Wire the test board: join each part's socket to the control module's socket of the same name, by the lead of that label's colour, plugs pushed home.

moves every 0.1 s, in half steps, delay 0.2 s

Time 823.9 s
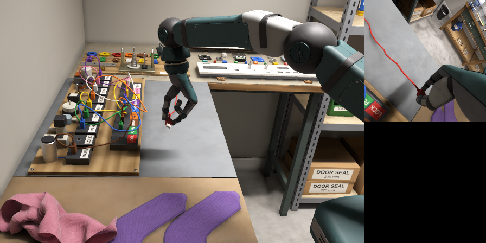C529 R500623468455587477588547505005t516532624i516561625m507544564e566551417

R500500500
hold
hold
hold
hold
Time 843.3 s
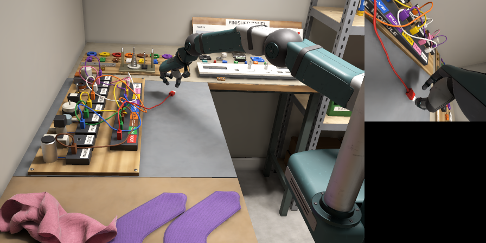C529 R500641570517591538409500541013t515527624i515567625m507543574e571569474

R499518498
R500514500
R500512500
R500510500
hold
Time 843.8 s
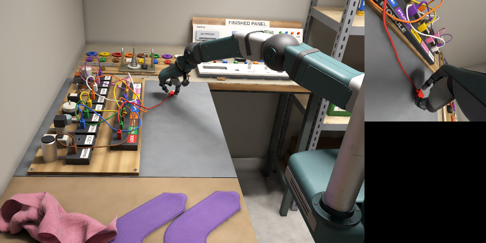C529 R499648569516591538409500540013t515527624i515567625m507543574e570573474

hold
hold
Rt500505500i500495500
hold
Rt500505500i500495500
Rt500504500i500495500
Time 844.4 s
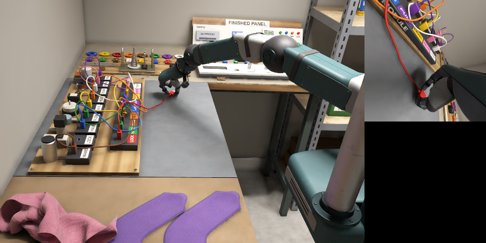C529 R499649569516591538409500540009t515530624i515563626m507543574e570573474

Rt500499500
Rt501504498i501495498
Rt501510497i502490496m500500497
Rt501516495i502487495
Ri502488496m500500497
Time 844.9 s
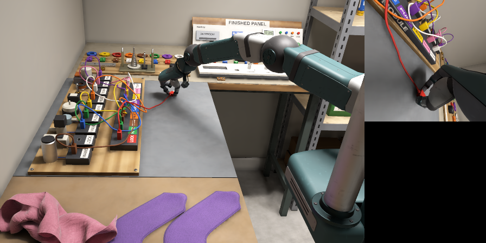C529 R499649569516591538409500540006t515531624i516560625m507543573e570573474

Rt501514496m500500497
Rm500500497
Rm500500497
hold
R500496500m500500497
R500492500
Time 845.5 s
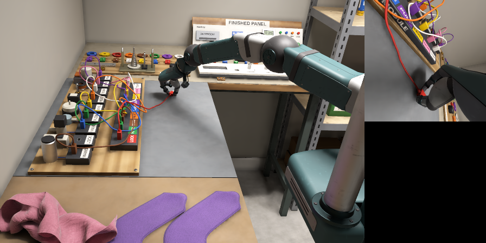C529 R499649569516591538409500541005t515532624i516560625m507544568e570573474

R500480500t502513496m500500497
R500464500
R492446496498504505500
R478426491495514515500m500501498
R462414484490522525500
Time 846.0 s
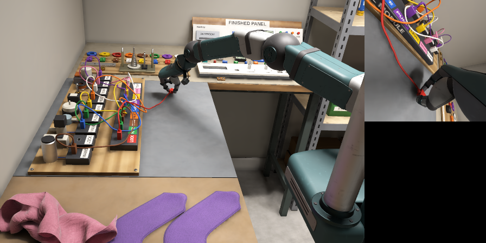C529 R499644569516591537409499541005t515532624i516560625m507544564e570569473

R453410481486530533500
R453420481485530535500
R458436484488524530500
R470458488492516520500
R487480494
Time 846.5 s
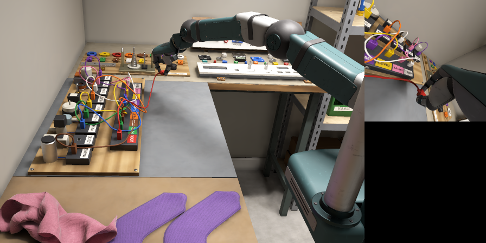C529 R489624565501596527421484559005t515532624i516560625m507545562e569562470

R497496499499502503500
hold
hold
B497500500
B488500500
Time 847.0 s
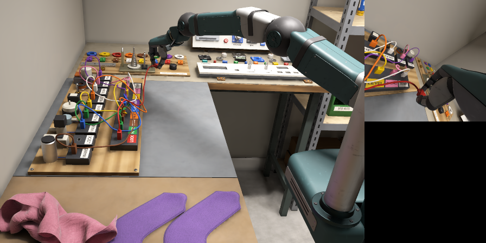C529 R485618563493597523427480565005t515532624i516560625m507545562e569560469

B476500500
B464500501
B454500501
B445500501
B439500501
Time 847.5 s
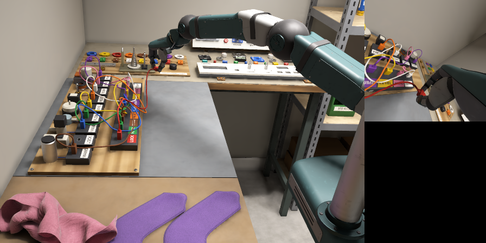C529 R485619552493597523427480565005t515532624i516560625m507545562e570560454

B436500502
B435500502
B437500501
B442500501
B449500501
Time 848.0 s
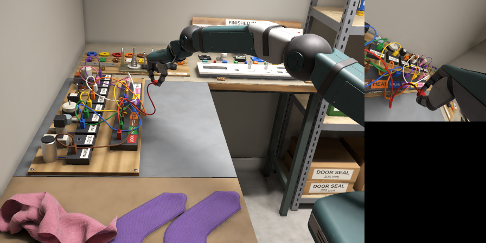C529 R486618521493597523427480565005t515532624i516560625m507545562e571560427

B458500501
B469500501
B482500500
hold
hold
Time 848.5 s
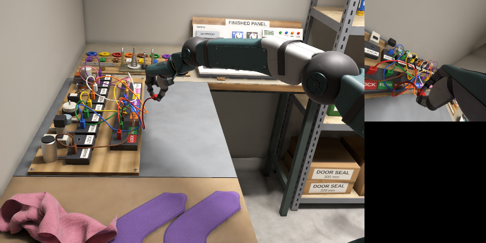C529 R488618494493597523426479564005t515532624i516560625m507545562e573560400

hold
hold
hold
hold
R517498513500504500500
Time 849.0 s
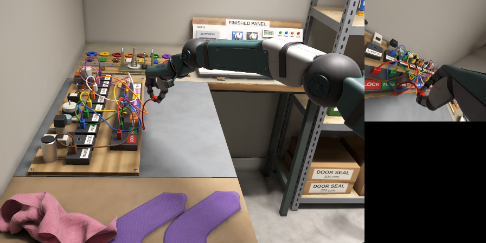C529 R488618494493597523426480565005t515532624i516560625m507545562e573560400

R538492529500506500500
R561488546500510500500
R578488555500514500500
R587486562500514500500
R587486562500514500500
